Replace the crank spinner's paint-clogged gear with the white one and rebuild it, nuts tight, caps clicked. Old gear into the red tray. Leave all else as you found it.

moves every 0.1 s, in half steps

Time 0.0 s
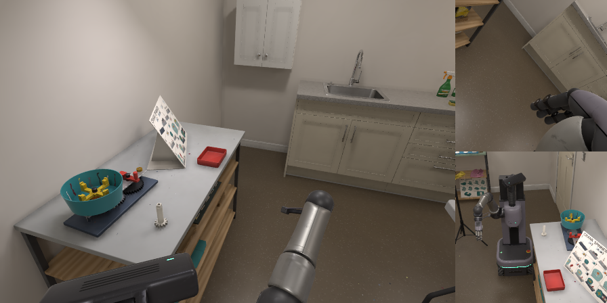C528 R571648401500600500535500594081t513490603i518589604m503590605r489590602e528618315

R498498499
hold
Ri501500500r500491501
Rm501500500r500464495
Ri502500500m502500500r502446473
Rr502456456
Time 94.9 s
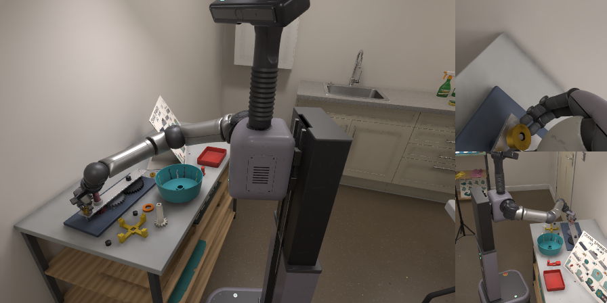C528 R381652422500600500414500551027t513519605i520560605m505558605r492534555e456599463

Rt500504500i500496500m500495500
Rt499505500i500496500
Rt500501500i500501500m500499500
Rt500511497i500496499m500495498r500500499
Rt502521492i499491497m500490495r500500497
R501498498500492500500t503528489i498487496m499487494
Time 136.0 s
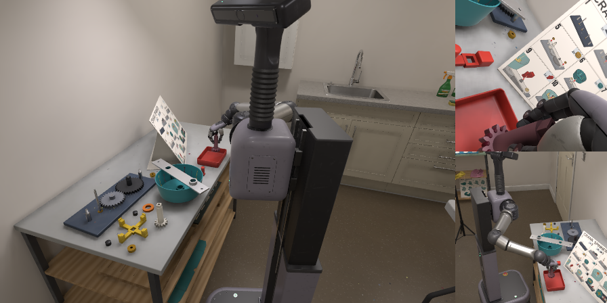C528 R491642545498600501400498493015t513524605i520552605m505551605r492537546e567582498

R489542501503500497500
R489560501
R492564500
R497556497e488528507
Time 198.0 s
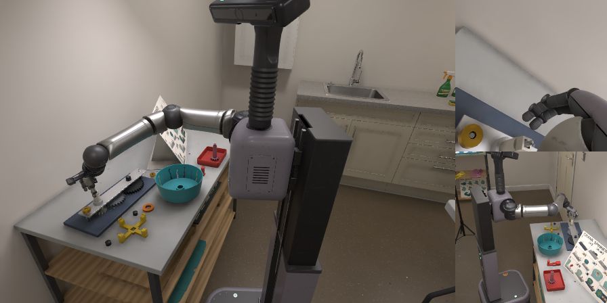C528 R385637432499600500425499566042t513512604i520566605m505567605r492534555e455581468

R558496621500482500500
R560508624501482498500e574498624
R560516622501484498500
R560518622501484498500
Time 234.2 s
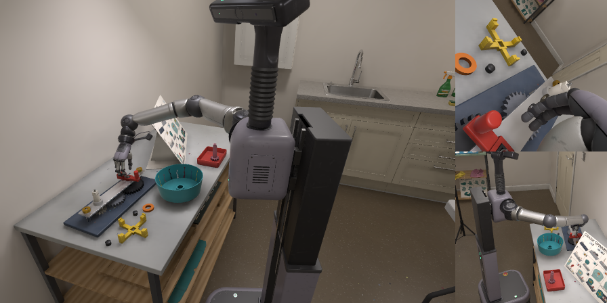C528 R401643470499600502480502402039t512513605i520565605m505565605r492534555e475579498

R549484391498480499500t500504500i500498500m500498500
R554512380498482499500t500502500
R554528378498482499500t500504499i500498500m500498500
R555544385498482499500t500500499i500499500m501499500
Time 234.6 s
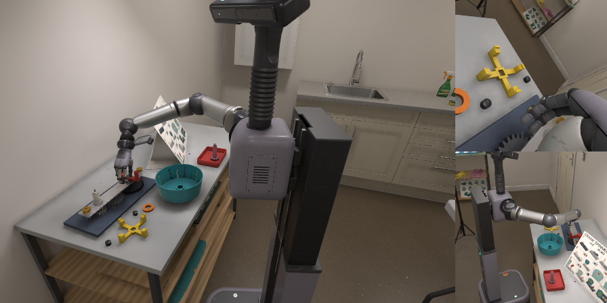C528 R410641451499600502492501400032t513518604i520562605m505562605r492534555e476577499

R550562394496482499500t500499500
R538576421498484499500i500501500
R523580450498488499500
R513558477
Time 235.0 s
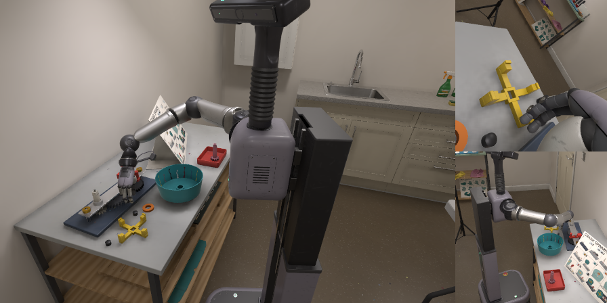C528 R416652437500600500501500400032t512517604i520561605m506561605r492534555e472581495

R507532490
R503510497
hold
hold
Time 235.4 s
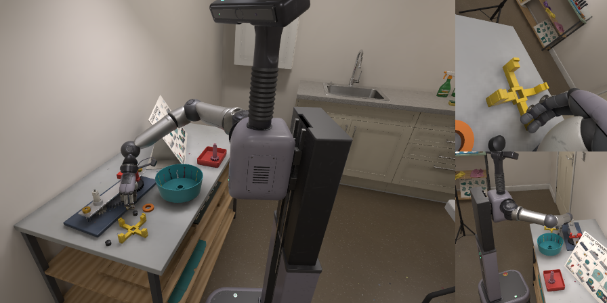C528 R417656436500600500503500400032t512517604i520562605m506561605r492534555e471583494

R501518498500498500500
R503540497
R503554497
R503556497e496534491
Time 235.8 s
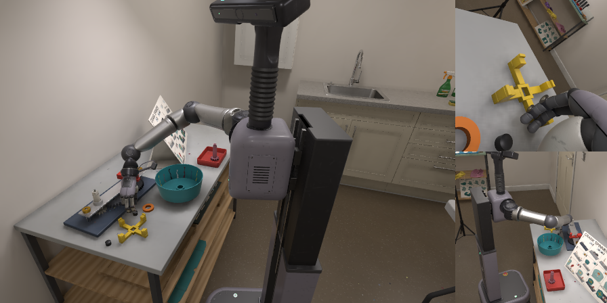C528 R417661435500600500503500400032t512517604i520562605m506561605r492534555e470585493

R502540499
hold
hold
Rt500504500i500496500m500496500
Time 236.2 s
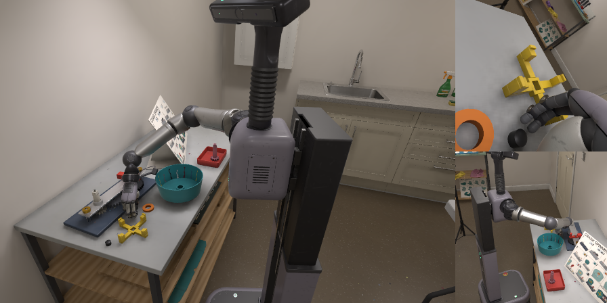C528 R417666435500600500503500400032t512517604i520562605m506561605r492534555e470589492

Rt500505500i500495500
Rt500505500m500495500
Rt500504500i500495500m500495500
Rt500504500i500495500m500495500
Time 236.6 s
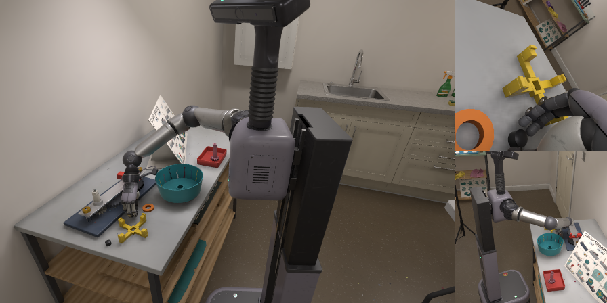C528 R417666435500600500503500400023t513521604i520557605m506557605r492534555e470589492

Rt500504500i500495500m500495500
Rt500504500i500495500m500495500
Rt500504500i500495500m500495500
Rt500499500i500495500m500495500
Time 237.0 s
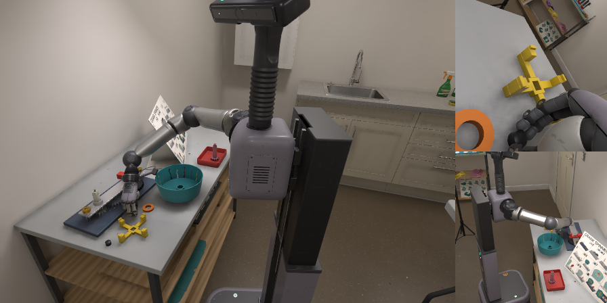C528 R417666435500600500503500400014t513525605i520551606m506551605r492534555e470589492

Rt500504499i499499499m499499499
Rt501511497i499497498m499497498r500500498
Rt502517495i499496498m499496497
Ri499494498r500500497
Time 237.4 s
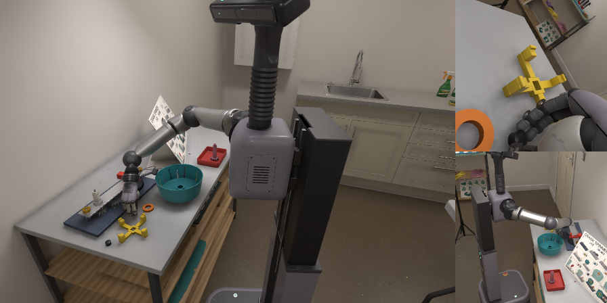C528 R417666435500600500503500400011t513527604i520551605m505550605r492534554e470589492

Rt501514496i498493498m500494497
Rt501513496i498492498m500493497r500500498
Rr500500498
Rr500500498
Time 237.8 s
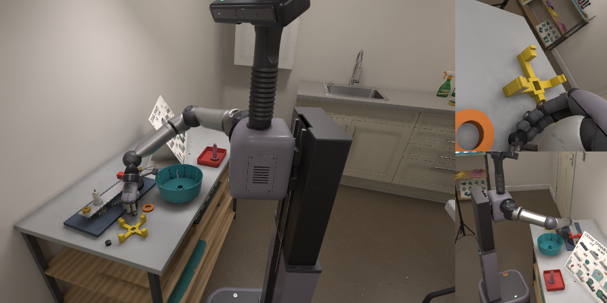C528 R417666435500600500503500400011t513527604i520551606m505550605r492534551e470589492

hold
Rr500500498
R500484500
R500460500
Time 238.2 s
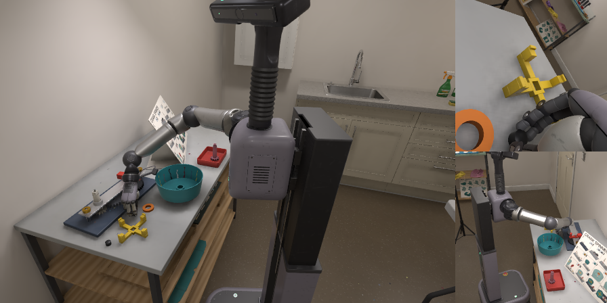C528 R417666435500600500503500400011t513527604i520551606m505550605r492534549e470588492

R495430509t500513496i499492497r500501499
R489406524500502500500
R480398546500504500500
R470404568
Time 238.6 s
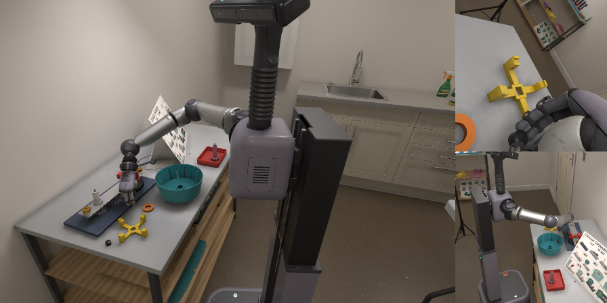C528 R416655438500600500503500400010t512527604i520550605m505550605r492535548e472582495

R460416586500504500500r500501499
R455424595
R454428599500504500500
R454430599e495492496
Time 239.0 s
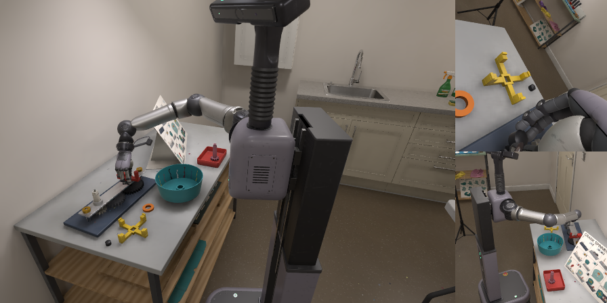C528 R409640454500600500501500400010t512527604i520550605m505550605r492536547e474578497

R457446598501504498500
R457474598502504499500
R466508580
R477538551502502501500
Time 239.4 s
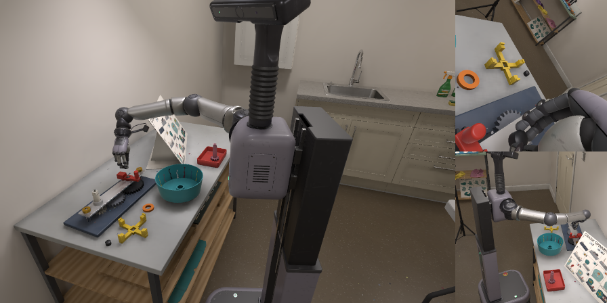C528 R401634470500600500498500400010t512527604i520550605m505550605r492536547e471578494

R489546522
R498534506
hold
hold
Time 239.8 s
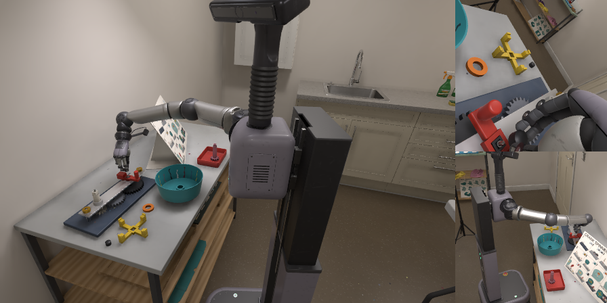C528 R400640473500600500498500400010t512527604i520550605m505550605r492536547e469581492

hold
R502506499501502498500
R504512499499502496500
R506520500497500495500t502513496m500494498r500501500
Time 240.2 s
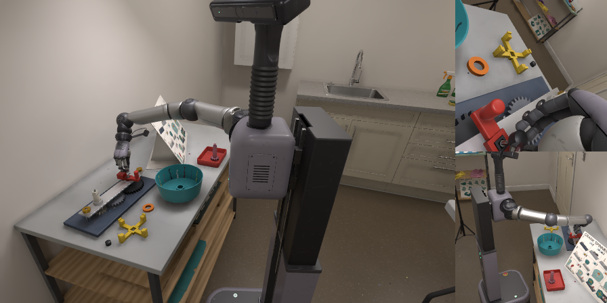C528 R400642473502600500497500400010t512527604i520550605m505550605r492536547e469582492

R504520499497500495500
R502518499
R499514496
R498510493501500498500
